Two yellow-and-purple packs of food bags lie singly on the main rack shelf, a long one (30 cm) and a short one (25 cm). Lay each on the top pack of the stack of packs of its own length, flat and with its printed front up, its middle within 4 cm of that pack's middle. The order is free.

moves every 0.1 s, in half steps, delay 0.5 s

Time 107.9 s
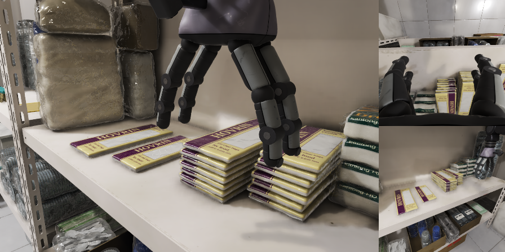C517 R504526322500600500429500570126t518426647i518574647m482574647r482426647e483464308

hold
R494500515
R483500539
R470500568
R459500590
R455500598
R455500600
R456500602
R455500603
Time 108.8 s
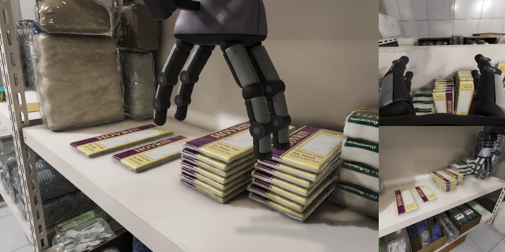C517 R502526327500600500429500570126t518426647i518574647m482574647r482426647e482464311

R455500600
R455500600
R455500603
R455500603
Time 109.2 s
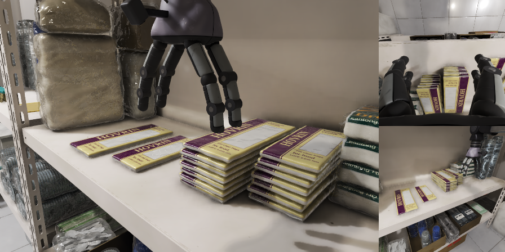C517 R493526347500600500429500570126t518426647i518574647m482574647r482426647e476464328

R454500602
R454500602
R455500600
R456500602
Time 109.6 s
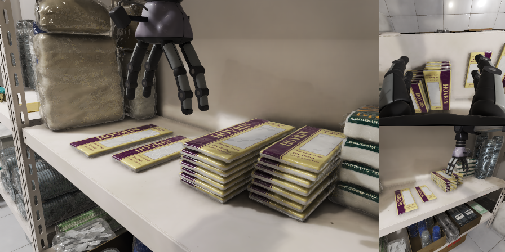C517 R484526368500600500429500570126t518426647i518574647m482574647r482426647e469464347

R457500599
R455500600
R455500600
R457500599
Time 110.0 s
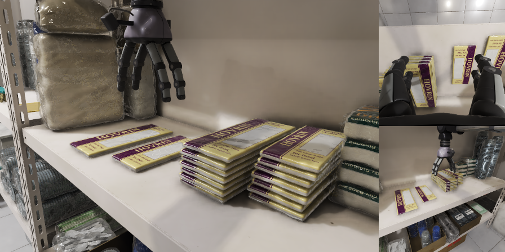C517 R475526390500600500429500570126t518426647i518574647m482574647r482426647e461464367

R457500599
R455500600
R454500602
R455500600
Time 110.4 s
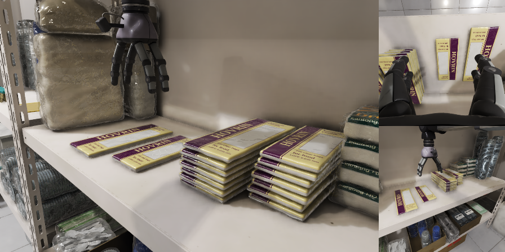C517 R467526409500600500429500570126t518426647i518574647m482574647r482426647e454464387

R457500594
R464500583
R471500562
R481500544
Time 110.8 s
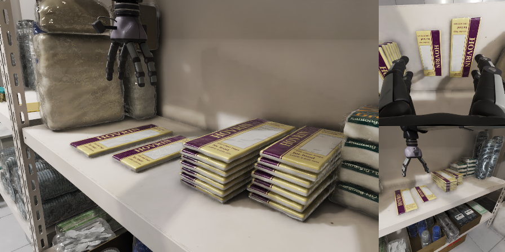C517 R458526430500600500429500570126t518426647i518574647m482574647r482426647e447464407

R489500524
hold
hold
hold
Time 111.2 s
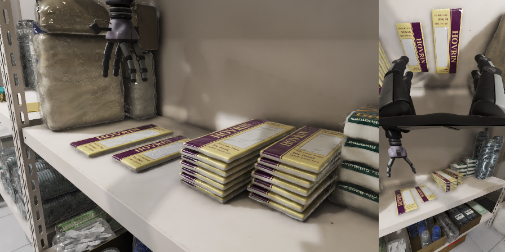C517 R449526449500600500429500570126t518426647i518574647m482574647r482426647e440464426

R500500500
hold
R500504500
R500512500e500512500
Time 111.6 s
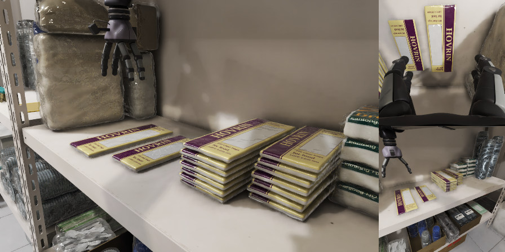C517 R446526455500600500429500570126t518426647i518574647m482574647r482426647e438464432

R500524500e500524500
R500538500e500536500
R500550500e500546500
R500558500e500548500
R500560500e500546500
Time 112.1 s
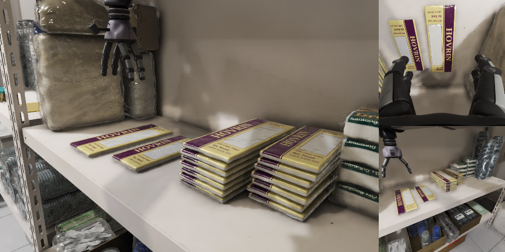C517 R446526455500600500429500570126t518426647i518574647m482574647r482426647e438465432

R500560500e500546500
R500560500e500546500
R500562500e500546500
R500560500e500546500
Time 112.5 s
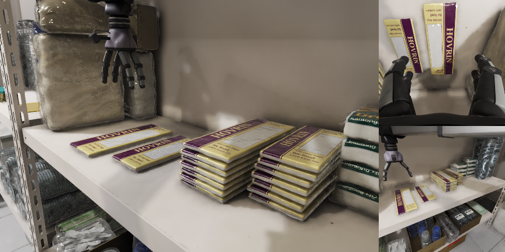C517 R446532455500600500429500570126t518426647i518574647m482574647r482426647e438472431

R500560500e500546500
R500558500e500546500
R500558500e500546500
R500560500e500546500
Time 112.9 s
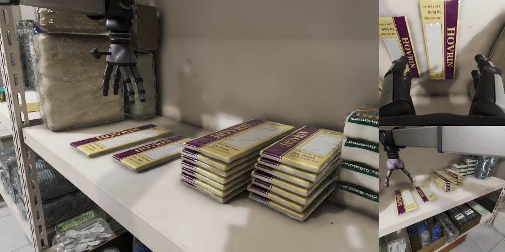C517 R446542455500600500429500570126t518426647i518574647m482574647r482426647e438482431

R500558500e500546500
R500558500e500546500
R500556500e500546500
R500546500e500546500
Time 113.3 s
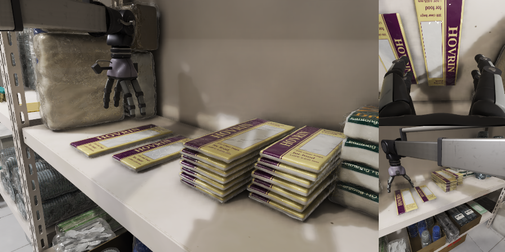C517 R446553455500600500429500570126t518426647i518574647m482574647r482426647e438492431

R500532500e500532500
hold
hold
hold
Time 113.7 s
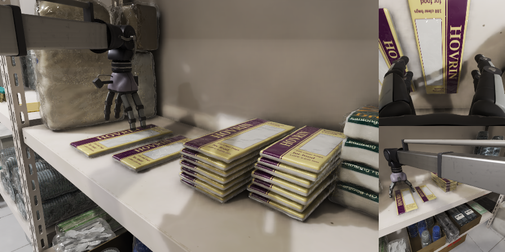C517 R446562455500600500429500570126t518426647i518574647m482574647r482426647e438502431

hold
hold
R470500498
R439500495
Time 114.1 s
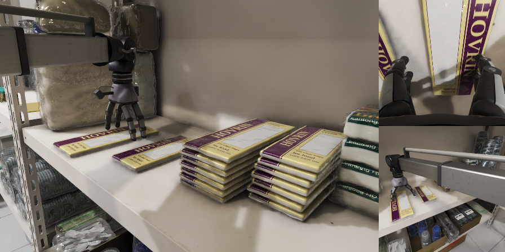C517 R446570455500600500429500570126t518426647i518574647m482574647r482426647e438508431

R423500493
R429500495
R455500498
hold
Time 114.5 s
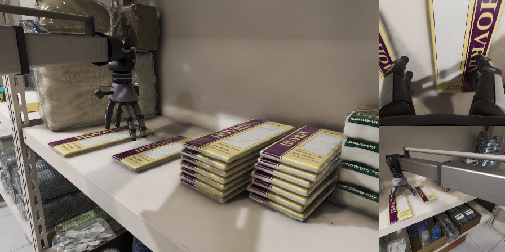C517 R446570455500600500429500570126t518426647i518574647m482574647r482426647e438508431

R500500500
hold
R500502500
R500510500e500510500
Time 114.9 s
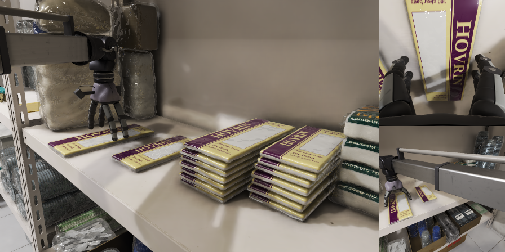C517 R431570454500600500429500570126t518426647i518574647m482574647r482426647e426508430

R500522500e500522500
R500528500e500528500
R500522500e500522500
R500510500
hold
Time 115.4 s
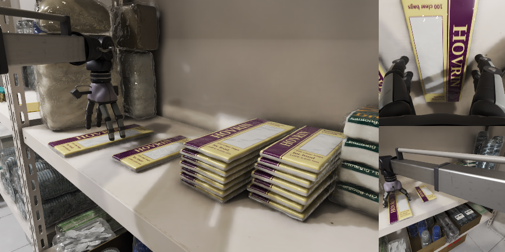C517 R431570454500600500429500570126t518426647i518574647m482574647r482426647e424508430

hold
Rt500502500i500498500m500498500r500502500
Rt500505500i500495500m500495500r500505500
hold
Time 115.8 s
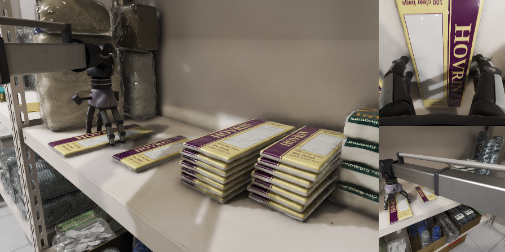C517 R431574454500600500429500570126t518426647i518574647m482574647r482426647e424513430

Rt500504500i500496500m500496500r500504500
Rt500504500i500496500m500496500r500504500
Ri500495500m500495500r500505500
Rt500504500
Rt500503501i500495501m500495501r500505501
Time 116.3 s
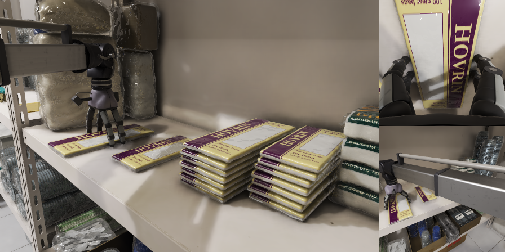C517 R431574454500600500429500570125t518430647i518570647m482570647r482430647e424513430

Rt500507502i500489503m500490503r500511503
Rm500489503
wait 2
R500496500
R500488500e500488500
R500474500e500474500
R500460500e500462500
R500446500e500454500
R500440500e500454500
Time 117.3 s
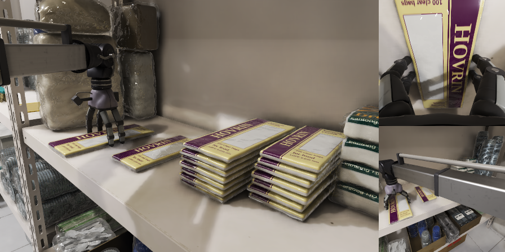C517 R431574454500600500429500570119t518433647i518567646m482567647r482432646e424513430

R500438500e500452500
R500438500e500454500
R499438498e500454500
R499438498e500454500
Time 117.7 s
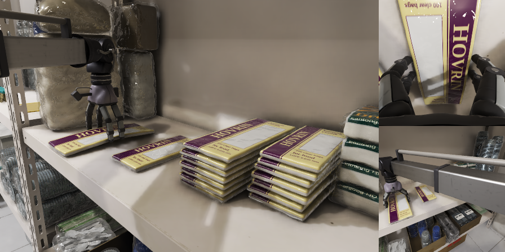C517 R431570454500600500429500570118t518433647i518567647m482566647r482433647e424508430

R500440500e500454500
R500440500e500454500
R500438500e500454500
R500444500e500454500
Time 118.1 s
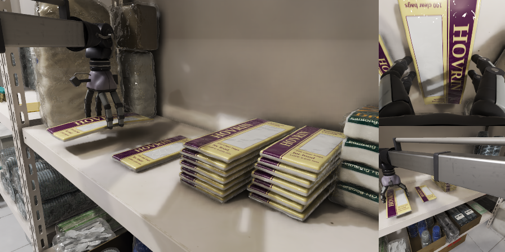C517 R431561454500600500429500570118t518433647i518567647m482566647r482433647e424498430

R500454500e500454500
R500470500e500472500
Re500492500
hold
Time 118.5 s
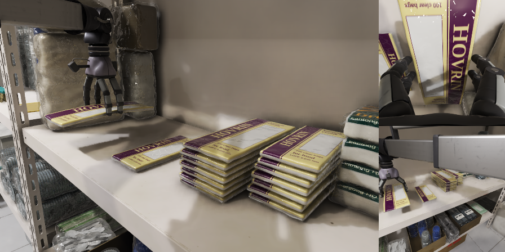C517 R431550454500600500429500570118t518433647i518567647m482566647r482433647e424488430

hold
hold
hold
hold
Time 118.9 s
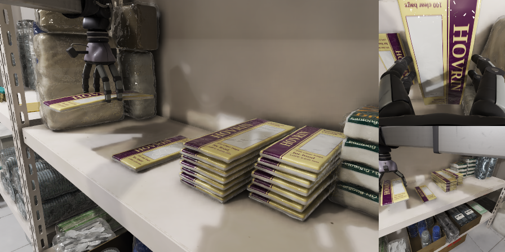C517 R431541454500600500429500570118t518433647i518567647m482566647r482433647e424479430

R524500488
R551500474
R577500461
R590500456
R598500452
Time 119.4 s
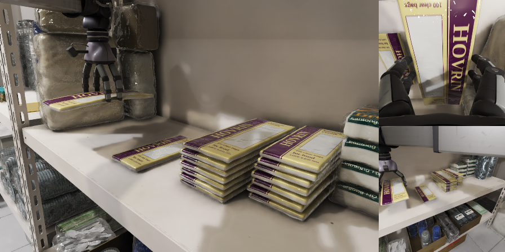C517 R431541454500600500429500570118t518433647i518567647m482566647r482433647e424479430

R601500450
R599500451
R598500452
R598500452
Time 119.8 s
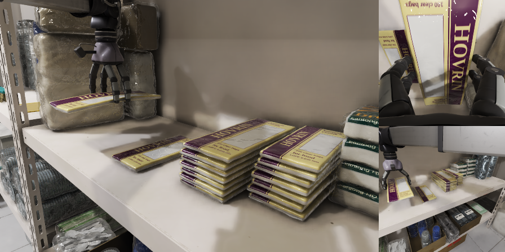C517 R440541450500600500429500570118t518433647i518567647m482566647r482433647e432479426

R599500451
R598500452499498498500
R599500451
R598500452
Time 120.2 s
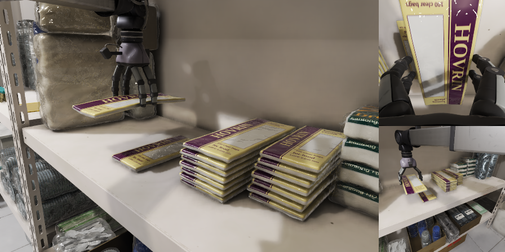C517 R460541440500600500429500570118t518433647i518567647m482566647r482433647e450479417

R598500452
R600500452
R598500452
R599500451
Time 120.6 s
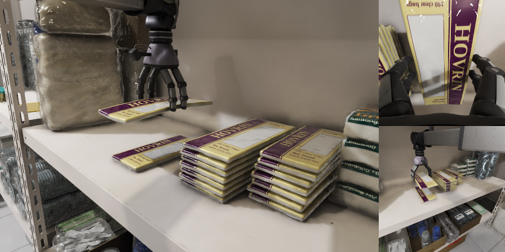C517 R480541429500600500429500570118t518433647i518567647m482566647r482433647e468479408

R596500453
R587500458
R572500465
R553500473
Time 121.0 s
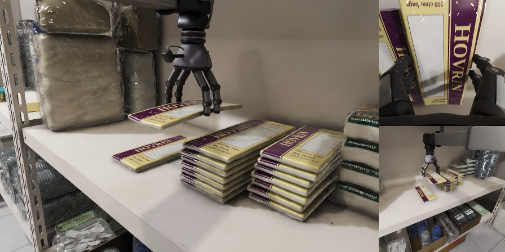C517 R500541419500600500428500570118t518433647i518567647m482566647r482433647e486479399

R535500482
R518500491
hold
hold
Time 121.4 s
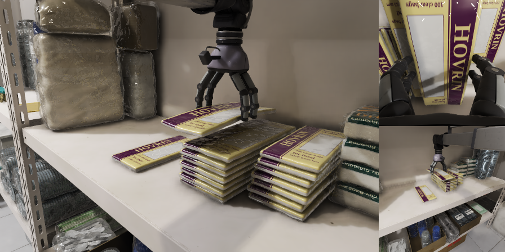C517 R520541410500600500428500570118t518433647i518567647m482566647r482433647e504479391

hold
hold
hold
R498500501
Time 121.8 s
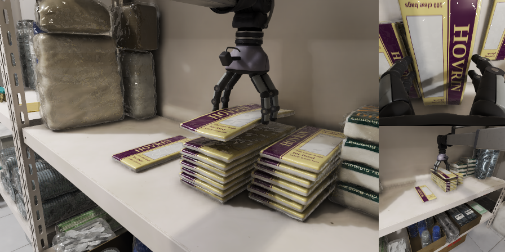C517 R529541405500600500428500570118t518433647i518567647m482566647r482433647e511479387

hold
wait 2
R500504500e502506499
R500518500e502520499
R500534500e502534499
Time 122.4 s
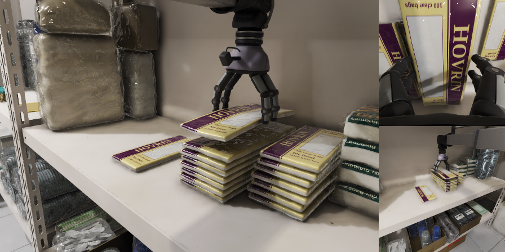C517 R528541405500600500428500570118t518433647i518567647m482566647r482433647e511479387

R500544500e500544497
R500542500e500544497
R499530498e500532497
hold
hold
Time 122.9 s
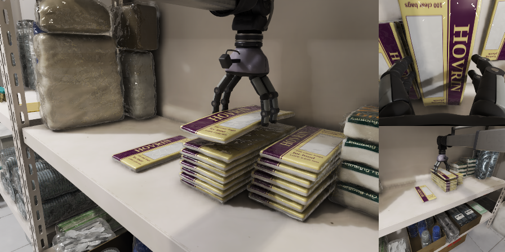C517 R528543406500600500428500570118t518433647i518567647m482566647r482433647e511481387

hold
hold
hold
R500500500t500505501i500491502m500492502r500509502
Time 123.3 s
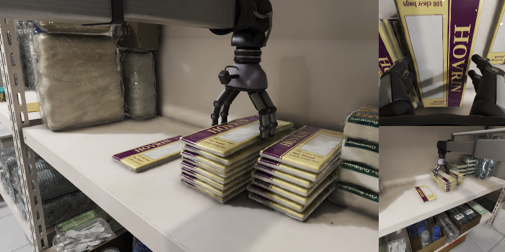C517 R528551405500600500428500570118t518433647i518567647m482566647r482433647e511489387

Rt500501501i500496502m500497502r500504502
Rt500496501i500503501m500504501r500498501
Rt500494500i500505500m500506500r500495500
Ri500505499m500505499
Rr500497499
Ri500502500r500499500
hold
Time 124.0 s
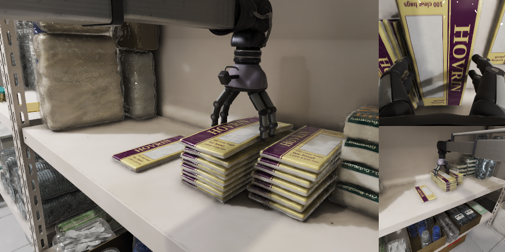C517 R528551405500600500428500570119t518433647i518567647m482567647r482432647e511489387

hold
Ri500499500
R500502500501498502500
hold
R500500500500500500500
R500496500
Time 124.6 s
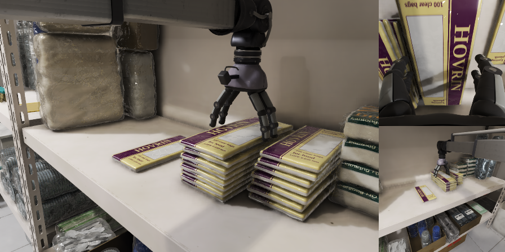C517 R528551405500600500428500570126t518426647i518574647m482573646r482427647e511489387

R500486500e498486501
R500472500e500472500
R500464500e500464500
R500470500e500470500
hold
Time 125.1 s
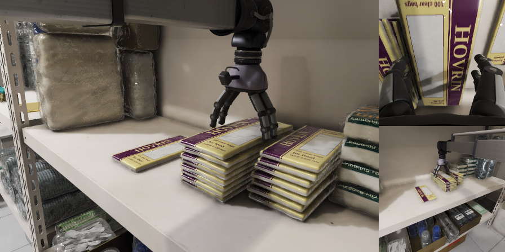C517 R528551405500600500428500569126t518426647i518573647m482573646r482427647e511489387

hold
hold
hold
R495500504i500499500m500499500
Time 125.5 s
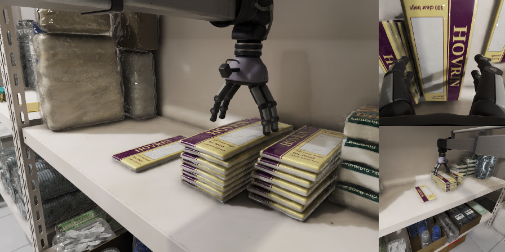C517 R528547405500600500428500569126t518426647i518573647m482573646r482427647e511484387

R474500513t500502501i500498501m500497501r500502501
R446500523t500507502i500490503m500490503r500510503
R418498535t500502500i500499500m500498500r500501500
R402498544t500505501i500491502m500491502r500508502
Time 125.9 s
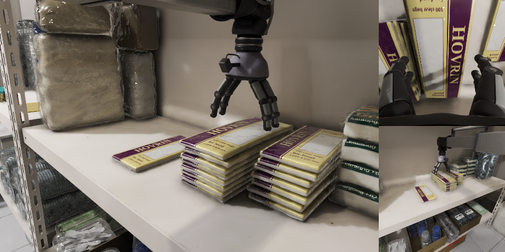C517 R528544405500600500428500569126t518426647i518573647m482573646r482427647e511483387

R394500547t500498498i500503498m500503498r500497498
R392502548t500502501i500497501m500496501r500504501
R392500548t500507502i500489502m500489502r500511502
R396500546t500499499i500503499m500503499r500498499
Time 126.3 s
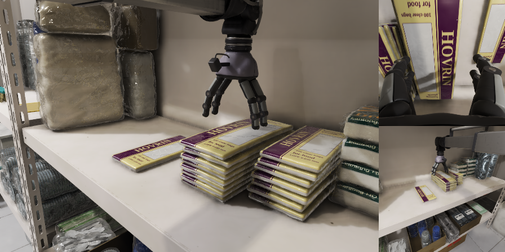C517 R523544408500600500428500569126t518429648i518570647m482570647r482429648e506483389

R405500541r500495498
R422500534
R442500527
R461500519
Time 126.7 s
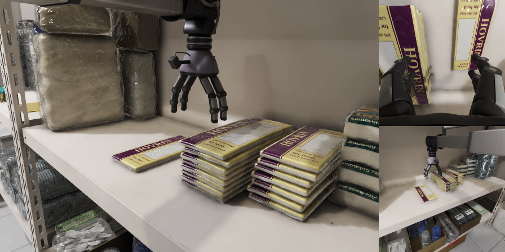C517 R499544419500600500428500569119t518431648i518566648m482566648r482433648e487483397

R481500508
Rm500501500
R500500500
hold
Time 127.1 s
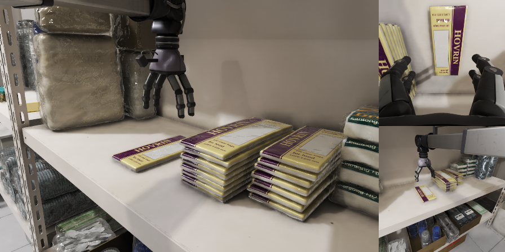C517 R481544427500600500428500569123t518430646i518569647m482569647r482431647e469483405

hold
hold
hold
R502500499
hold
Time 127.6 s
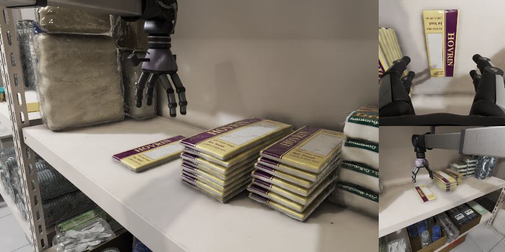C517 R477544429500600500428500569124t518430646i518569647m482570647r482431647e465483407

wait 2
R501504502
R501516502e500516500
R500532500e500532500
R500546500e499542498
R500558500e499546498
R500560500e500546500
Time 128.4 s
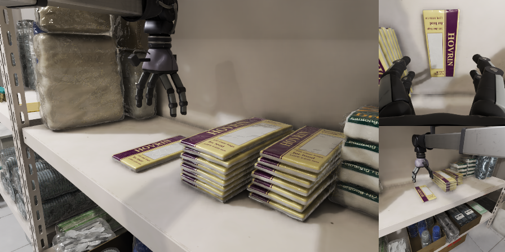C517 R477544429500600500428500569124t518430646i518569647m482570647r482431647e465483407

R500558500e499546498
R500558500e500546500
R500560500e500546500
R500560500e500546500
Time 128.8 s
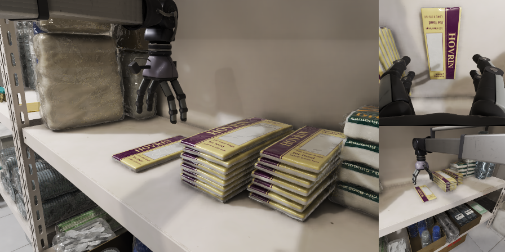C517 R477548429500600500428500569124t518430646i518569647m482570647r482431647e465488407

R500552500e500546500
R500538500e500538500
hold
hold
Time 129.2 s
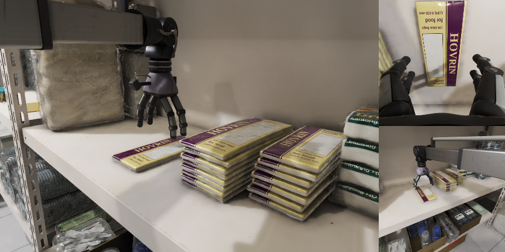C517 R477560429500600500428500569124t518430646i518569647m482570647r482431647e465498407

hold
hold
hold
R500502500
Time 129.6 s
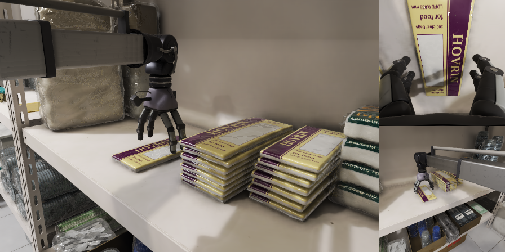C517 R477568429500600500428500569124t518430646i518569647m482570647r482431647e465508407

R500512500e500512500
R500526500e500524500
R500530500e500530500
R500522500e500522500
hold
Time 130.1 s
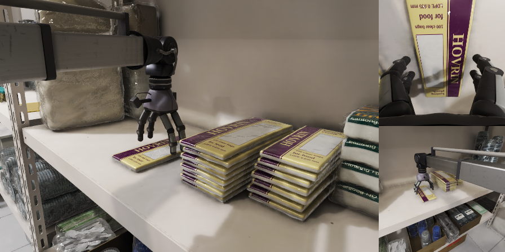C517 R477569429500600500428500569124t518430646i518569647m482570647r482431647e465508407

hold
Rt500501501
Rt500507501i500495500m500494500r500505500
Rt500511500i500490500m500489500r500510500
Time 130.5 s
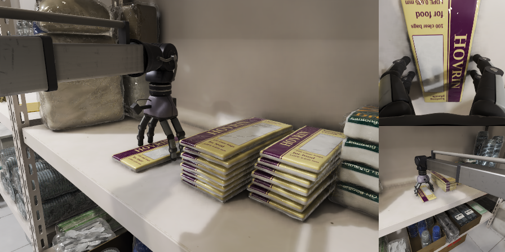C517 R477574429500600500428500569124t518430646i518569647m482570647r482431647e465512407

Rt500503500i500496501m500496501r500504501
Rt500503501i500494502m500494502r500506502
Rt500501500i500496500m500496500r500503500
Ri500498499m500497499r500502499
Rt500503499i500498499
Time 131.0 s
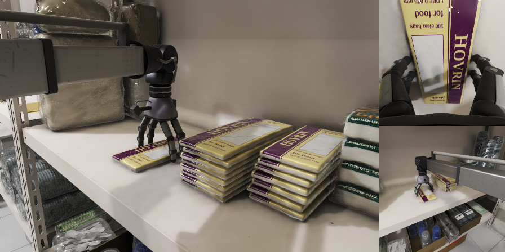C517 R477574429500600500428500569117t518434647i518567647m482567647r482433647e465513407

Rt500504500i500496500m500496500r500504500
Ri500494501m500494501r500506501
Rt500506502i500490502m500490502r500509502
Rm500490502r500509502
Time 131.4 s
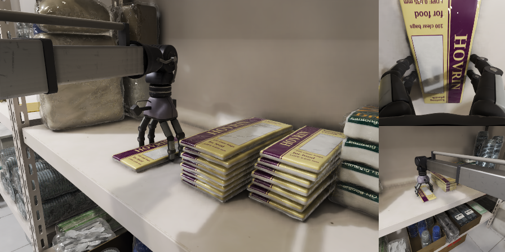C517 R477574429500600500428500569110t518437647i518563648m482563648r482437648e465513407

Rt500506501
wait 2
R500498500
R500490500e500490500
R500478500r500509501e500478500
R500462500e500464500
R500450500e500456500
R500438500i500491501m500491501e500452500
R500438500e500454500
